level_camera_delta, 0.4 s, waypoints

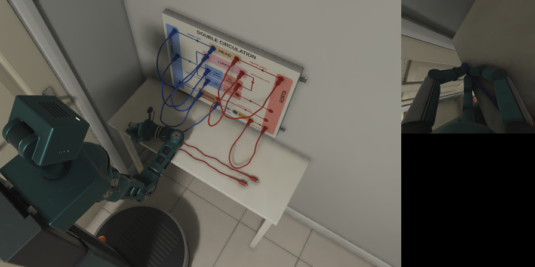R -339 1246 729, -76 57 30, 54 82 -19, 8, tips 0 -12 150, 11 6 149, -10 6 149. Base. Camera 1262, -2 87 50, 100 2 0

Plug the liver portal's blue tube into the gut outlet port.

R507485496498500501498t500500500i500500500m500499500 B500500500
